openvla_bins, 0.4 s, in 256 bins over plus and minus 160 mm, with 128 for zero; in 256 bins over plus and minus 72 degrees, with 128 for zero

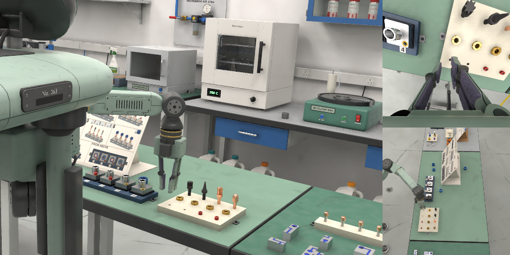R -71 172 1491, -7 97 22, 94 14 -30, 21. Base. Camera 584, 7 -97 -22

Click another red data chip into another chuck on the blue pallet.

185 148 90 128 128 128 44 128 128 128
